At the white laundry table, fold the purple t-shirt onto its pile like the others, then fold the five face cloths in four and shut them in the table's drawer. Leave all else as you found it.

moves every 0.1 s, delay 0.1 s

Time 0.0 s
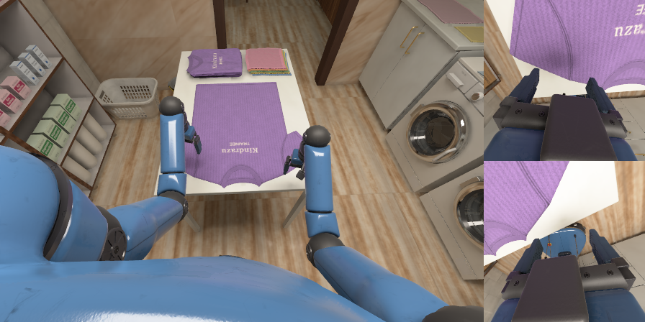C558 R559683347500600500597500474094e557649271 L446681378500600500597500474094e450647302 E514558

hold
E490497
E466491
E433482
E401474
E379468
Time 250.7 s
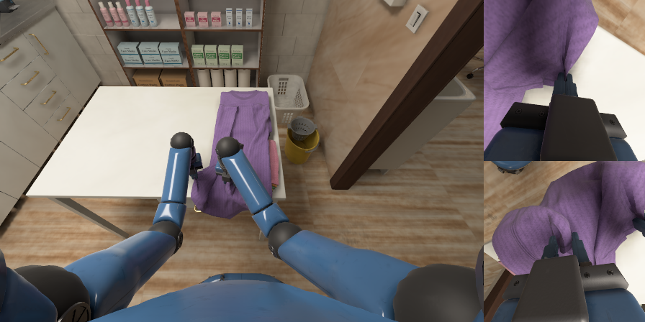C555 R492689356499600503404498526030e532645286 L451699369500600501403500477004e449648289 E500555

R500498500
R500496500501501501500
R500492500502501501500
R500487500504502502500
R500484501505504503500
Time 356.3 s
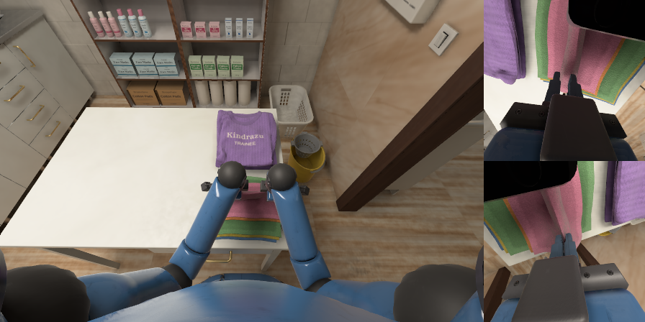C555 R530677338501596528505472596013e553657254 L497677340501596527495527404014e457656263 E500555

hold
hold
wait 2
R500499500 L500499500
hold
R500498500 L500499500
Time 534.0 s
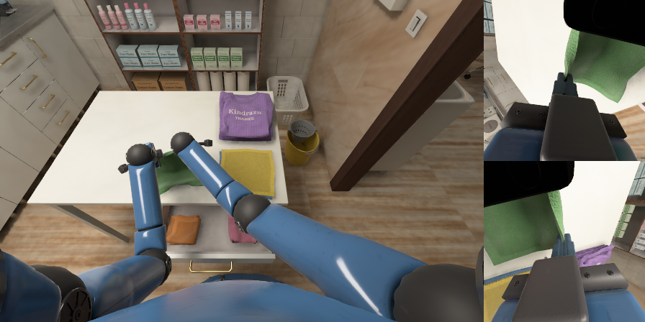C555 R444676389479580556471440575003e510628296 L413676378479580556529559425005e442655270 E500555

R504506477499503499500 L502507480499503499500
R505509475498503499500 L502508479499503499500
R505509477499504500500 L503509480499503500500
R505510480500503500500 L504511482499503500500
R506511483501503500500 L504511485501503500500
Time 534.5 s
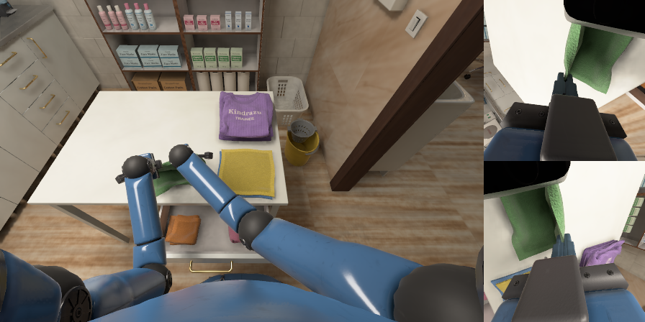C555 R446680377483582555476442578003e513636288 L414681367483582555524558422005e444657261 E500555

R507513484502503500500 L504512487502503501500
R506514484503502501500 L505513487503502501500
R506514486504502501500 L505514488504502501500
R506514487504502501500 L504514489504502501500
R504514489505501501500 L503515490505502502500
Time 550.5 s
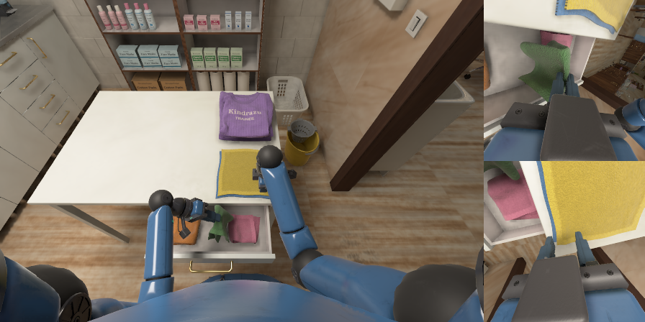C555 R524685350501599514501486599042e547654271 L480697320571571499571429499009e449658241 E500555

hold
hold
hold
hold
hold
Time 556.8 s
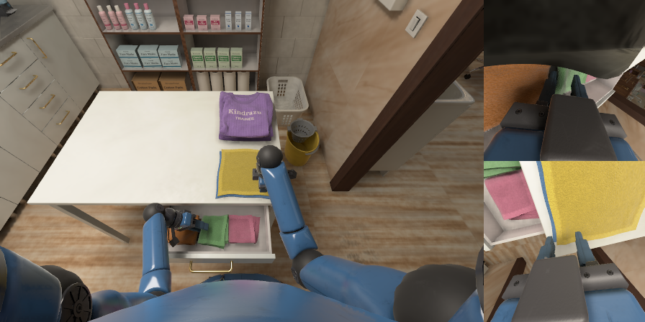C555 R524685350501599514501486599042e547654271 L461724320566575499575434499032e448658248 E500555

L490485500500500501500
L492484500
L496482500502500502500
L499481500504501503500
L501479500507502504500
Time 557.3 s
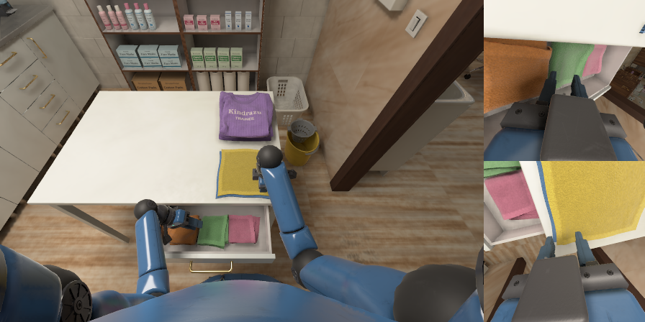C555 R524685350501599514501486599042e548654271 L457715320563577501577437497032e449658245 E500555

L501477500510503505500
L501477500512503506500
L501479501511503507500
L501487500507503504500
hold
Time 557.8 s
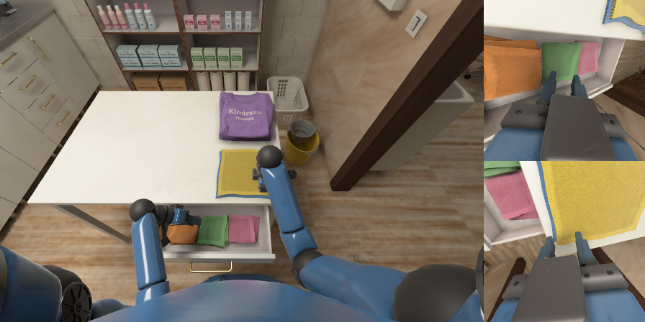C555 R524685350501599514501486599042e547654271 L458704320555583512583447482032e451657237 E500555

L500500500500500500500
L500500501
hold
L500499500501500500503
L501493500505502503500
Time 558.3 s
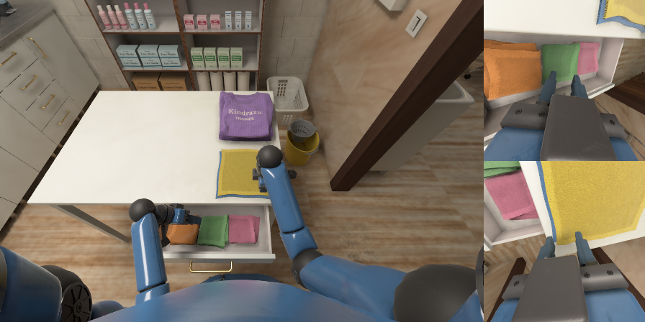C555 R524685350501599514501486599042e547654271 L458703320555583513583448481032e452657237 E500555

L501486501508505507500
L503485502509507509500
L505487503509507509500
L507487505509508509500
L508487507508509509500
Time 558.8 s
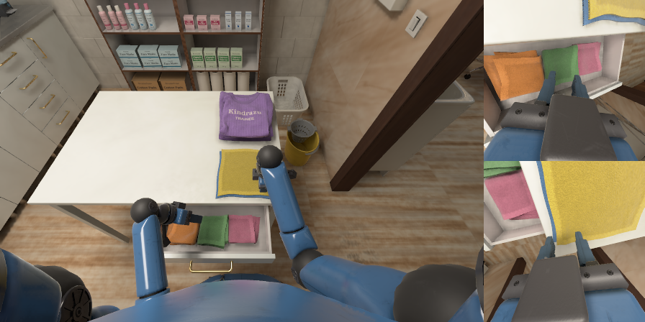C555 R524685350501599514501486599042e547654271 L459697321545587520586463465035e451656232 E500555

L511488508507511510503
L513489510507512510500
L514489511507512510500
L515490512506513511504
L515491513505513511500
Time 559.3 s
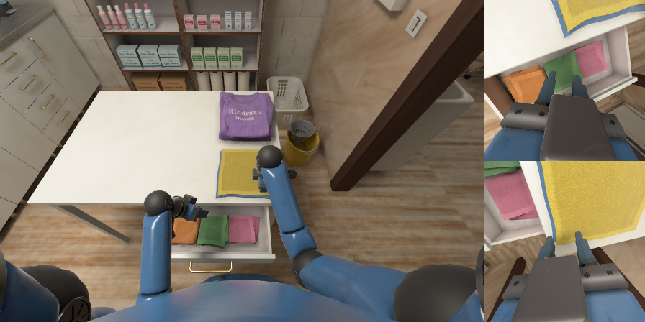C555 R524685350501599514501486599042e547654271 L466690326533591525581486443039e447657236 E500555

L515492513504514510500
L515493513503514510500
L515495513503513509500
L514496512502513509500
L512497511501512509503
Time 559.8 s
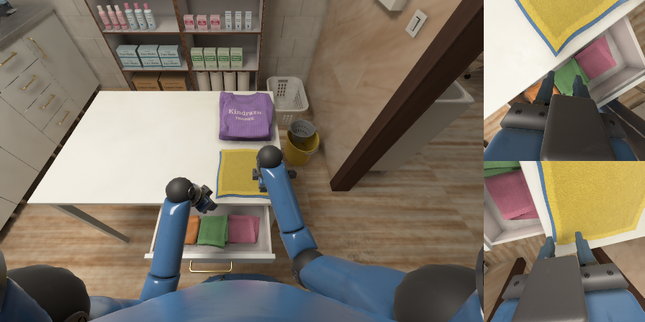C555 R524685350501599514501486599042e547654271 L474687333521595524565505424039e447658247 E500555

L512499511501512508500
L511500512501513508500
L511500513500513508500
L512501513499514508500
L513501513498514508500
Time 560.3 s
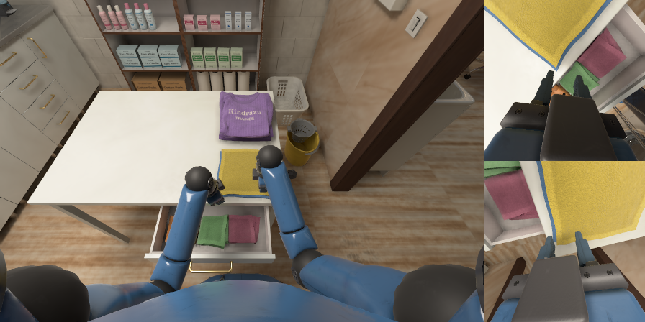C555 R524685350501599514501486599042e547654271 L481687340511597521542515411042e451657258 E500555

L513501513498514508500
L512501513498514507500
L511501513497513506503
L510501512497512504500
L509501511497511503500
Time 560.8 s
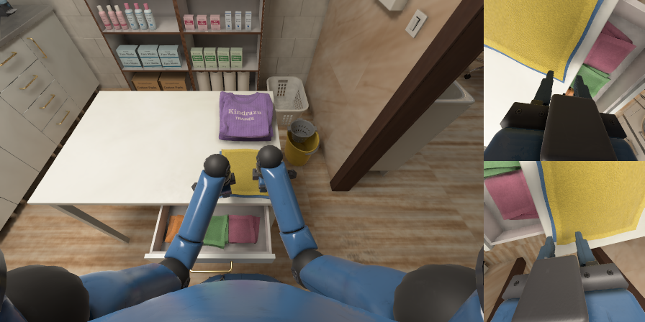C555 R524685350501599514501486599042e547654271 L488688347503599515515514402042e457655270 E500555

L508500509497510503500
L507500508498508502500
L505500505499506501500
L502500503499503501500
hold
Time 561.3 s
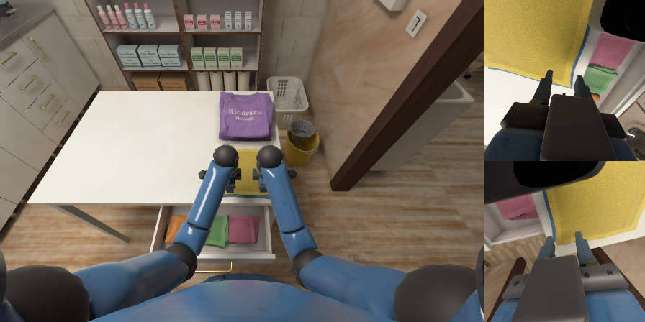C555 R524685350501599514501486599042e547654271 L492688351500599511499511401045e460653276 E500555

L500500501
hold
L500499500500501500500
hold
hold
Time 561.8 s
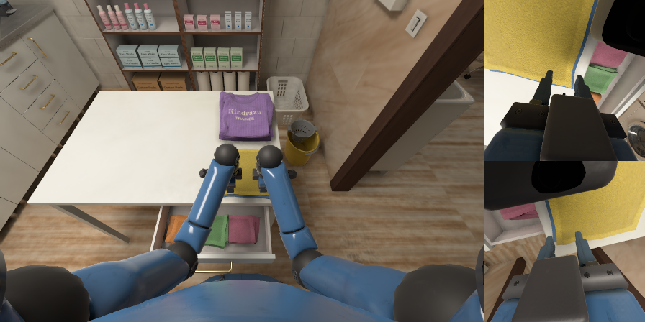C555 R524685350501599514501486599042e547654271 L492688352500599510498510401045e460652276 E500555

R500502500 L500502500
R500505500499500500500 L500504500499500500496
R499508500497501500500 L500507500498500500500
R499511500496501500497 L500509500498500500494
R499513500496500500500 L500510499498500500500
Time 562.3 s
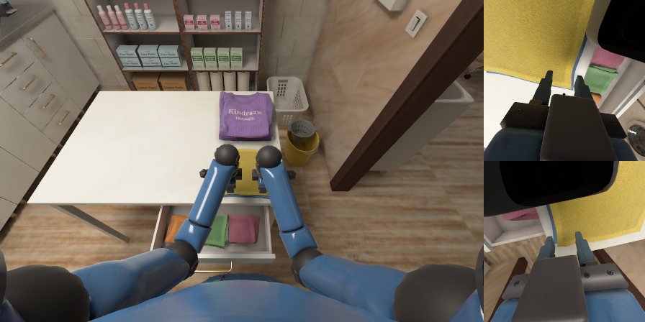C555 R524688350501599510502490599042e547654272 L492691352500600508498508400039e460652277 E500555

R499514500497499500500 L500511499497500500500
R499513500497500500500 L500511500
R499512499 L500510500498500500500
R500511499498500501500 L500509499
R500511500 L500509500
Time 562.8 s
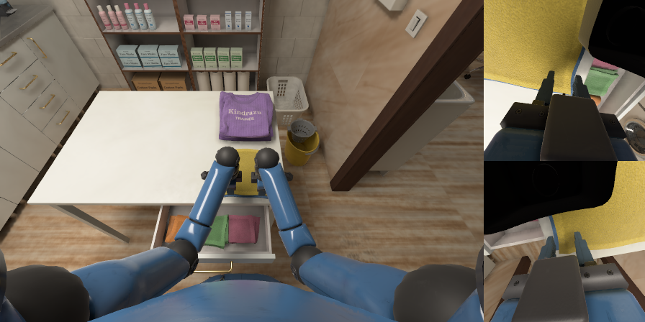C555 R523696350500600505501495600039e547654272 L492697352500600504498504400039e460652277 E500555

R500510501499500500500 L500509500
R500510500 L500508500
R500507500 L500506499
R500505499 L500504499
hold
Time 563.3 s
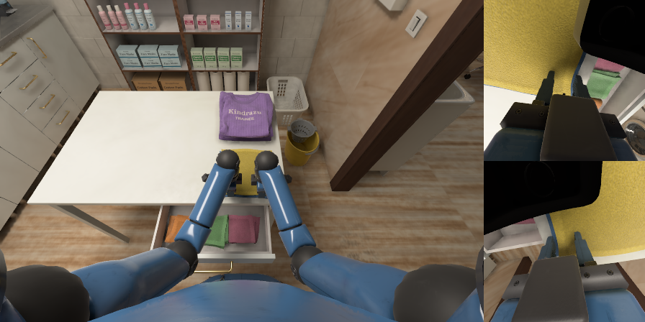C555 R523701350500600504501496600039e547654272 L492701352500600504498504400039e460652277 E500555

L500500500499500500500
L500500500499500500497
L500500500500500500509
R500500500
L500499500
hold
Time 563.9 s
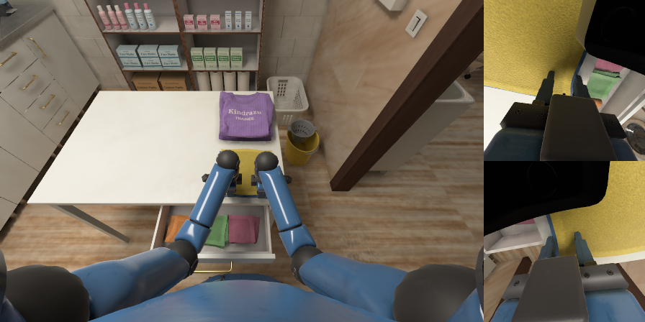C555 R523701350500600504501496600039e547654272 L492701352500600503498503400038e460652277 E500555

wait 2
R500501500 L500501500
R500502500 L500502500
R500502500 L500502500
R500502500 L500502500
L500502500
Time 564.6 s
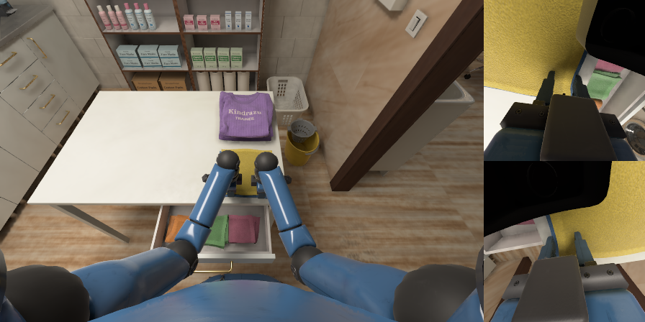C555 R523701350500600504501496600039e547654272 L492702352500600503498503400038e460652277 E500555

R500501500
hold
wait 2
R500501500499500500497 L500501500500500500497
hold
R500500500500500500500
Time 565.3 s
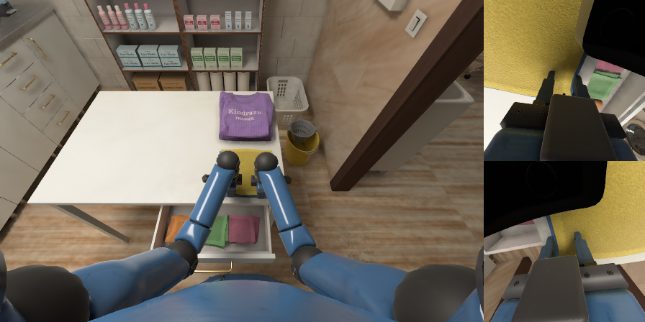C555 R523702350500600503501497600039e547654273 L492702352500600504498504400038e460652277 E500555

hold
R500501500
hold
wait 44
R500500500500500500497 L500500500499500500497
R500500501
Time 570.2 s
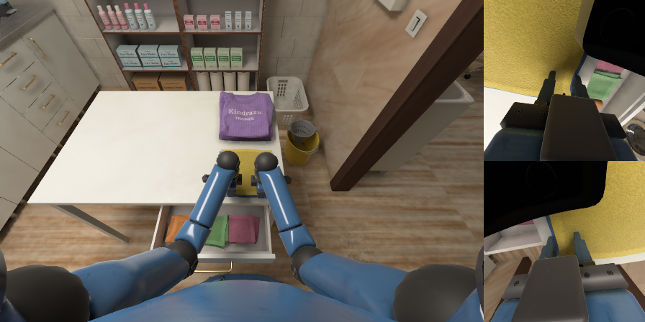C555 R523702350500600504501496600036e547654272 L492702352500600503498503400035e460652277 E500555

R500501502500500500494 L500501501500500500495
hold
R500500501499500500497 L500501502500500500492
R500500502
R500500502500500500496 L500500502500500500497
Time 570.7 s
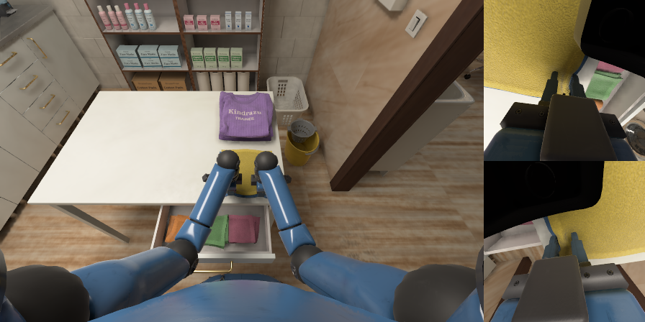C555 R523702351500600503501497600028e547653274 L492702353500600503498503400027e460652278 E500555

R500500502
R500501502 L500501502
L500501502
R500500502 L500501502
hold
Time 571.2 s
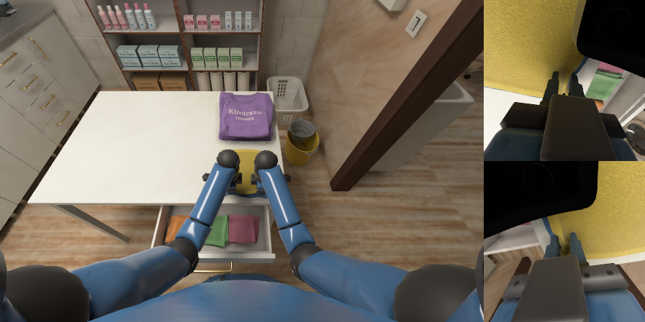C555 R523702352500600504501496600024e547653274 L492702354500600504498504400024e461652279 E500555

hold
hold
L500500501498500500500
R500501500500500500497 L500500501497500500500
L500500501497500500500
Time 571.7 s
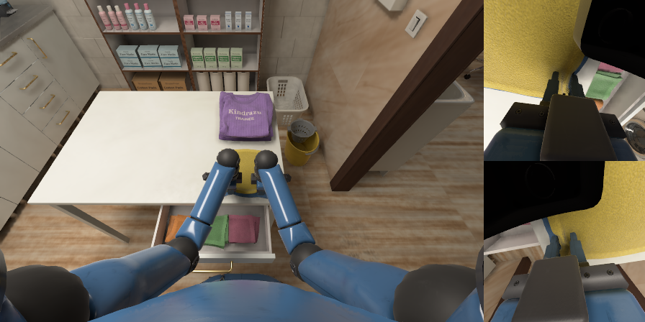C555 R523702352500600504501496600024e547653274 L492702354500600501498501400023e461651280 E500555

R500500500500500500492 L500500500497500500500
R500500501 L500500500497500500500
R500500502500500500490 L500500501497500500500
R500500502500500500496 L500500501496500500500
R500501502500500500495 L500500500496500500500
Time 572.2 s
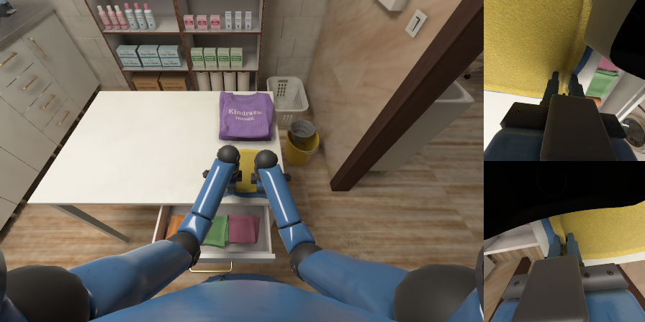C555 R523701353500600504501496600013e547653275 L492701354500600495498495400023e462650283 E500555

R500501503 L500500500497499500500
R500500503500500500497 L500500500497499500500
R500500503 L500500500498500500500
L500501500
R500500502
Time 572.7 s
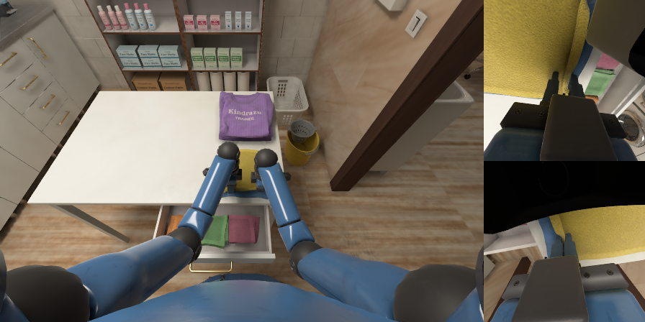C555 R523701354500600504501496600007e547653276 L492701354500600491499491400023e462649285 E500555

R500500502
hold
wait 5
L500501500500500500497
hold
L500500500501500500493
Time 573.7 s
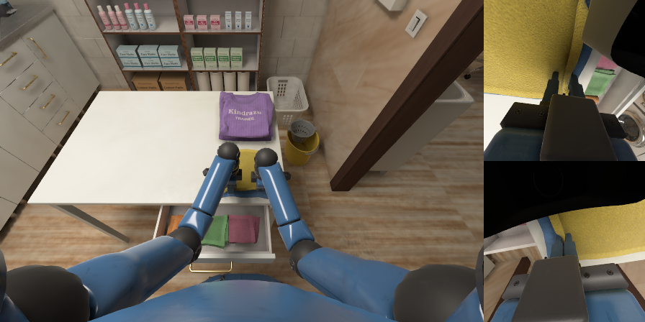C555 R524701354500600504501496600006e547653276 L492701354500600491499491400021e462649285 E500555

L500500501502500500500
L500501502502500500496
L500501503
L500500503501500500496
L500500503502500500500
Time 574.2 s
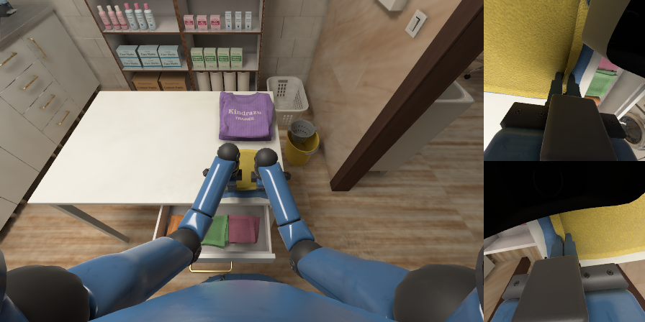C555 R524701354500600504501496600006e547653276 L492701355500600494499494400009e462649284 E500555

L500501503502500500497
L500500503502500500500
hold
L499501502501500500500
L499501502502500500500
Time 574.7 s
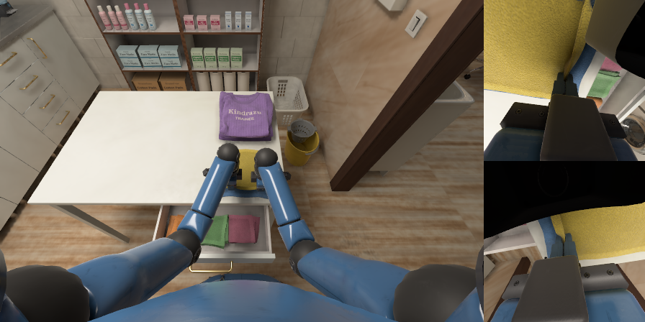C555 R523701354500600504501496600006e546653276 L492701356500600498499498400005e462649284 E500555

L500501501502500500490
hold
hold
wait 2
R500496502501500500500 L499496501503501500500
R500490503504501500500 L499491502505501500500
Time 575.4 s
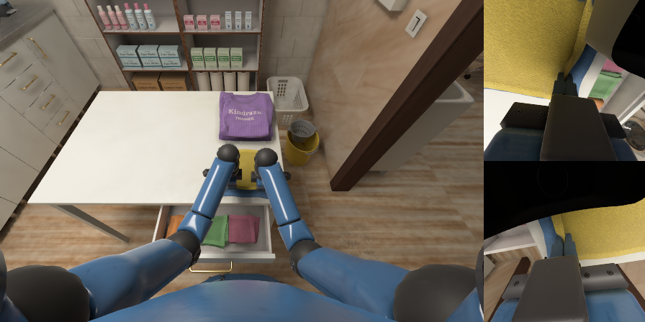C555 R523701354500600504501496600006e546653276 L492701356500600500499500400005e462650282 E500555

R500483505507502500500 L500485503508501500500
R500478505509502500500 L500478505511502500500
R500475506510502500500 L500475506512502500500
R500475507511501499500 L500475507512501500500
R500475510511500499500 L500475509512501500500
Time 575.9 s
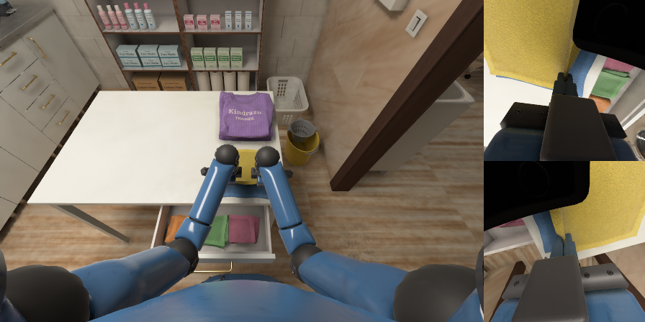C555 R524690357501598519504481598006e547654272 L492690359501598518496518402004e460652277 E500555

R500475513510500500500 L499476511512500500500
R499475516511499500500 L499475514511499500500
R499475517511498500500 L499475515511498500500
R499475516511498500500 L499475514511498500500
R499475514511498500490 L498475512511498500500
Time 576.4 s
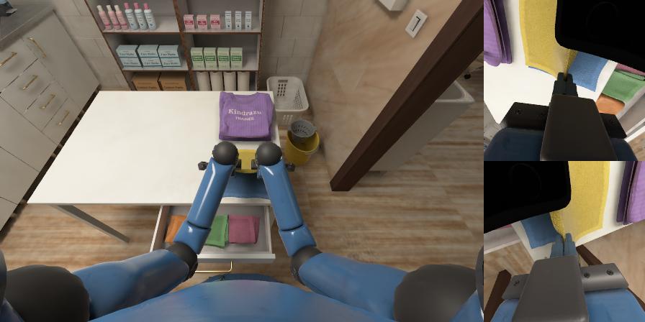C555 R523677365501592538502462592006e547654273 L491677365501592538498538408004e460653275 E500555

R499475512510498499500 L497474511510498500500
R498475510510499500500 L497475509510498500500
R497475509510499500500 L497475507509499500500
R496475508509499500500 L496476506509499500500
R495476506508498500500 L495476505509498500500
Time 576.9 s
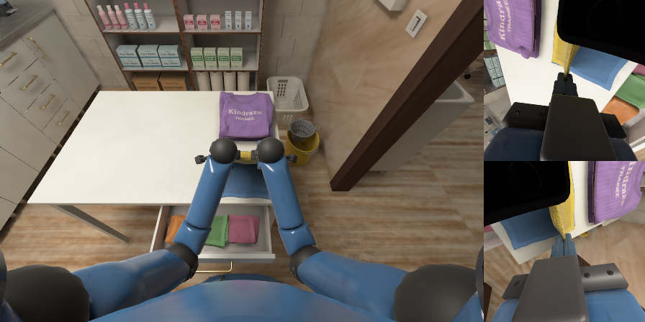C555 R522663371500584555500445584005e546653274 L490663371500584554500554416004e461653275 E500555

R494477504508498500500 L494476502508498501500
R492476501507498500500 L492476499507498501500
R489475498506498500500 L489476497506498500500
R485475496506498500500 L485476494506498500500
R481477494506498501500 L481477491506497500500
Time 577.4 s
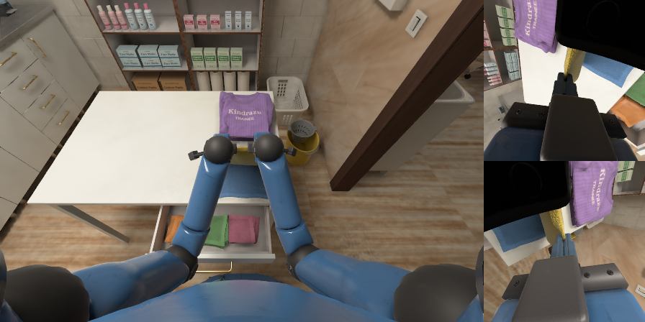C555 R517649372498576565497435576005e543653275 L485650371498576565503565424004e460653274 E500555

R479481493505498501500 L478481489504497501500
R477486492503497500500 L477486489502498501500
R472491491 L473491489502498500500
R467495490501497500500 L467496488501497500500
R461497489501497500500 L461497486500497500500
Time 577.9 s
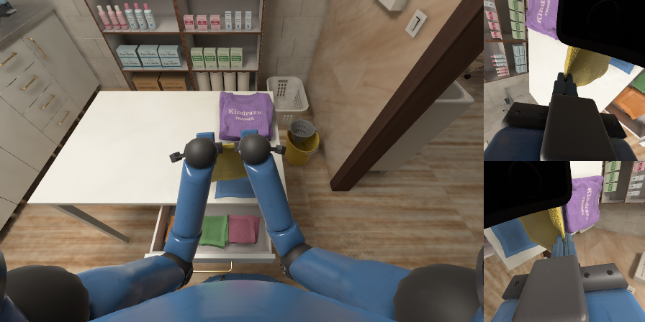C555 R504641368495572569494431572005e537651275 L472642365494572569506569428004e455655269 E500555

R457498487500497500500 L457497484500497500500
R455498485500497500500 L455498483500497500500
R456498486500497500500 L456499483500497500500
R460499487 L460499484
R464499488500498500500 L464499486500498501500
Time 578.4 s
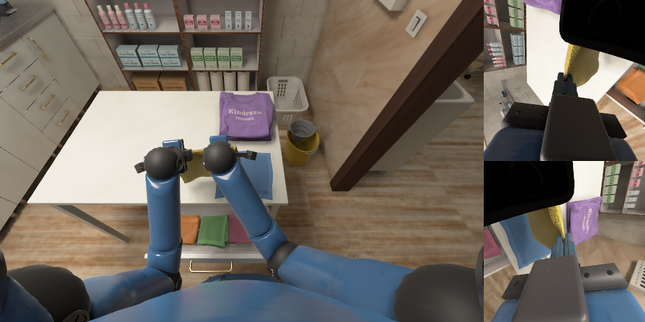C555 R480640361491572569490431572005e527648276 L449641357492572568510569428004e449657261 E500555

R469500489 L469499489501498501500
R473500490 L472501490501498500500
R474501491501499501500 L474501490500498500500
R475502491 L476502489
R479502492500499500500 L479502490
